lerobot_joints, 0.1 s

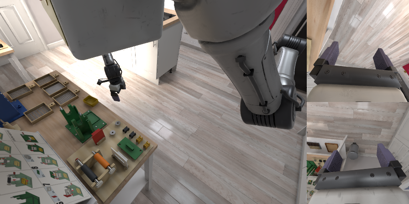R joints 34 20 -29 77 -145 96 -9, 575 -235 314, 3 7 -100, 52 -85 -5, 94. L joints 22 50 -111 99 0 -49 -124, 124 292 72, 11 2 -99, 74 67 10, 94. Torso joints 690. Base. Camera -111 -393 721, 41 56 -72, 82 -57 3
{"right_j1.pos": 33.9, "right_j2.pos": 20.4, "right_j3.pos": -28.9, "right_j4.pos": 76.9, "right_j5.pos": -144.9, "right_j6.pos": 96.5, "right_j7.pos": -9.5, "right_grip.pos": 100, "left_j1.pos": 22.4, "left_j2.pos": 49.7, "left_j3.pos": -111.2, "left_j4.pos": 99.1, "left_j5.pos": -0.4, "left_j6.pos": -48.9, "left_j7.pos": -124.3, "left_grip.pos": 100, "t1.pos": 690.0, "forward.pos": 0.0, "left.pos": 0.0, "turn_left.pos": 0.0}

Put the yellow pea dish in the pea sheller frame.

{"right_j1.pos": 33.9, "right_j2.pos": 20.4, "right_j3.pos": -28.9, "right_j4.pos": 76.8, "right_j5.pos": -144.9, "right_j6.pos": 96.5, "right_j7.pos": -9.5, "right_grip.pos": 100, "left_j1.pos": 20.7, "left_j2.pos": 49.9, "left_j3.pos": -114.3, "left_j4.pos": 99.1, "left_j5.pos": 7.6, "left_j6.pos": -58.0, "left_j7.pos": -133.9, "left_grip.pos": 100, "t1.pos": 690.3, "forward.pos": 0.0, "left.pos": 0.1, "turn_left.pos": 0.0}
